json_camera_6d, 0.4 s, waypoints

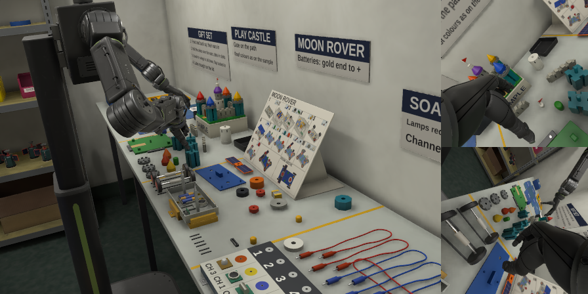R -127 -8 1478, 44 79 43, -39 -27 88, 21, tips 12 16 104, 12 62 105, 5 36 62, -8 33 56, -18 33 50. L -197 -179 1935, 9 93 34, -97 15 -17, 81, tips 13 10 103, 18 -89 104, 3 -90 105, -11 -90 102, -24 -88 86. Base. Camera 1451, -9 -93 -35
{"right": {"position": [-0.127, -0.008, 1.478], "rotation": [-0.808, 0.556, -0.193, -0.393, -0.266, 0.880], "gripper": 0.021, "thumb": [0.012, 0.016, 0.104], "index": [0.012, 0.062, 0.105], "middle": [0.005, 0.036, 0.062], "ring": [-0.008, 0.033, 0.056], "little": [-0.018, 0.033, 0.050]}, "left": {"position": [-0.197, -0.179, 1.935], "rotation": [0.208, 0.320, -0.924, -0.974, 0.155, -0.165], "gripper": 0.081, "thumb": [0.013, 0.010, 0.103], "index": [0.018, -0.089, 0.104], "middle": [0.003, -0.090, 0.105], "ring": [-0.011, -0.090, 0.102], "little": [-0.024, -0.088, 0.086]}, "base": [0.000, 0.000, 0.000]}

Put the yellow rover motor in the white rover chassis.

{"right": {"position": [-0.044, 0.023, 1.445], "rotation": [-0.909, 0.367, 0.197, 0.066, -0.340, 0.938], "gripper": 0.022, "thumb": [0.012, 0.015, 0.104], "index": [0.012, 0.063, 0.105], "middle": [0.005, 0.036, 0.062], "ring": [-0.008, 0.033, 0.055], "little": [-0.018, 0.033, 0.049]}, "left": {"position": [-0.197, -0.179, 1.935], "rotation": [0.208, 0.320, -0.924, -0.974, 0.155, -0.166], "gripper": 0.081, "thumb": [0.013, 0.010, 0.103], "index": [0.018, -0.089, 0.104], "middle": [0.003, -0.090, 0.105], "ring": [-0.011, -0.090, 0.102], "little": [-0.024, -0.088, 0.086]}, "base": [0.000, 0.000, 0.000]}
